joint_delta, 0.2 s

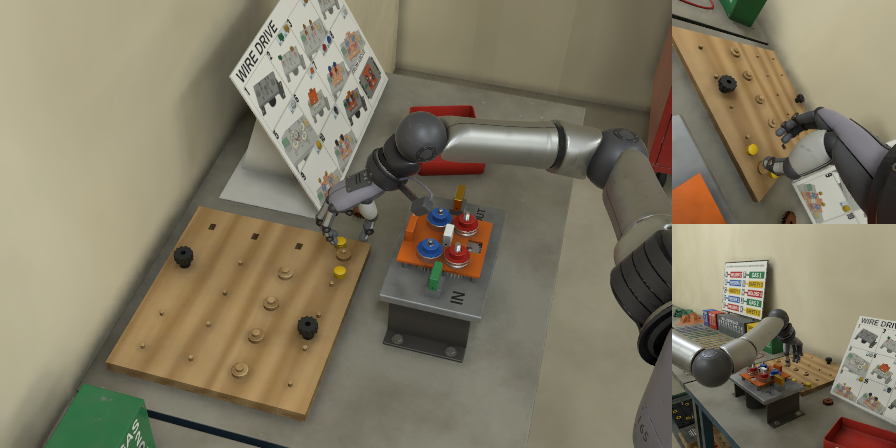R joints 124 108 67 111 -102 -66 10, 409 -441 107, 0 0 -100, 100 -10 0, 30, tips 12 18 104, 19 61 105, 5 61 105, -8 34 55. Torso joints 694. Base. Camera 553 514 1075, -9 -71 -70, -99 12 1

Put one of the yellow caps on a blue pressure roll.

R480482437467497588483501t500500500r500500500 B500500500
